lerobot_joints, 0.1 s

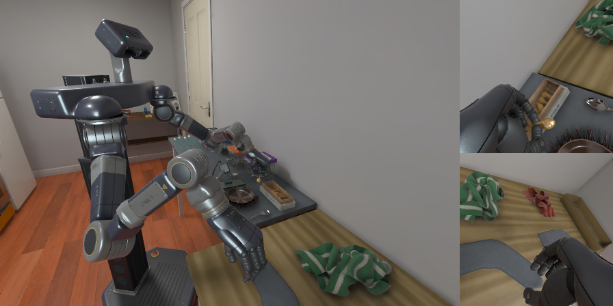R joints 58 52 -38 94 32 -96 10, 518 -432 170, -1 -1 -100, 96 -30 -1, 28, tips 15 26 124, 21 68 125, 4 69 125, -12 69 121, -28 71 110. L joints 23 56 -66 92 25 -86 55, 563 61 107, 2 -7 -100, -100 -5 -1, 0, tips 17 -37 106, 19 -51 108, 7 -44 69, -10 -41 61, -22 -40 55. Torso joints 566. Base. Camera 531 -767 559, -12 92 -37, 99 13 1
{"right_j1.pos": 58.3, "right_j2.pos": 52.3, "right_j3.pos": -37.9, "right_j4.pos": 93.7, "right_j5.pos": 31.8, "right_j6.pos": -95.7, "right_j7.pos": 9.9, "right_grip.pos": 29, "right_thumb_x.pos": 15.0, "right_thumb_y.pos": 25.5, "right_thumb_z.pos": 124.4, "right_index_x.pos": 20.7, "right_index_y.pos": 68.5, "right_index_z.pos": 125.4, "right_middle_x.pos": 3.5, "right_middle_y.pos": 68.6, "right_middle_z.pos": 125.5, "right_ring_x.pos": -12.4, "right_ring_y.pos": 69.0, "right_ring_z.pos": 121.5, "right_little_x.pos": -27.6, "right_little_y.pos": 71.2, "right_little_z.pos": 109.6, "left_j1.pos": 22.9, "left_j2.pos": 56.3, "left_j3.pos": -65.9, "left_j4.pos": 92.4, "left_j5.pos": 25.3, "left_j6.pos": -86.3, "left_j7.pos": 54.9, "left_grip.pos": 0, "left_thumb_x.pos": 17.1, "left_thumb_y.pos": -36.7, "left_thumb_z.pos": 106.2, "left_index_x.pos": 19.3, "left_index_y.pos": -50.6, "left_index_z.pos": 107.6, "left_middle_x.pos": 6.8, "left_middle_y.pos": -43.8, "left_middle_z.pos": 68.6, "left_ring_x.pos": -9.7, "left_ring_y.pos": -41.0, "left_ring_z.pos": 61.0, "left_little_x.pos": -21.6, "left_little_y.pos": -40.0, "left_little_z.pos": 55.3, "t1.pos": 565.6, "forward.pos": 0.0, "left.pos": 0.0, "turn_left.pos": 0.0}

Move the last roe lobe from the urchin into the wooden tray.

{"right_j1.pos": 58.3, "right_j2.pos": 52.3, "right_j3.pos": -37.9, "right_j4.pos": 93.7, "right_j5.pos": 31.8, "right_j6.pos": -95.7, "right_j7.pos": 9.9, "right_grip.pos": 29, "right_thumb_x.pos": 15.1, "right_thumb_y.pos": 25.3, "right_thumb_z.pos": 124.4, "right_index_x.pos": 20.6, "right_index_y.pos": 67.7, "right_index_z.pos": 125.4, "right_middle_x.pos": 3.5, "right_middle_y.pos": 68.8, "right_middle_z.pos": 125.5, "right_ring_x.pos": -12.6, "right_ring_y.pos": 69.7, "right_ring_z.pos": 121.6, "right_little_x.pos": -27.6, "right_little_y.pos": 71.1, "right_little_z.pos": 109.6, "left_j1.pos": 27.0, "left_j2.pos": 57.9, "left_j3.pos": -64.9, "left_j4.pos": 87.9, "left_j5.pos": 36.2, "left_j6.pos": -76.8, "left_j7.pos": 34.5, "left_grip.pos": 0, "left_thumb_x.pos": 17.5, "left_thumb_y.pos": -39.1, "left_thumb_z.pos": 105.3, "left_index_x.pos": 19.3, "left_index_y.pos": -48.3, "left_index_z.pos": 106.3, "left_middle_x.pos": 6.7, "left_middle_y.pos": -43.8, "left_middle_z.pos": 68.5, "left_ring_x.pos": -9.8, "left_ring_y.pos": -40.4, "left_ring_z.pos": 61.5, "left_little_x.pos": -21.4, "left_little_y.pos": -40.0, "left_little_z.pos": 56.1, "t1.pos": 565.6, "forward.pos": 0.0, "left.pos": 0.0, "turn_left.pos": 0.0}
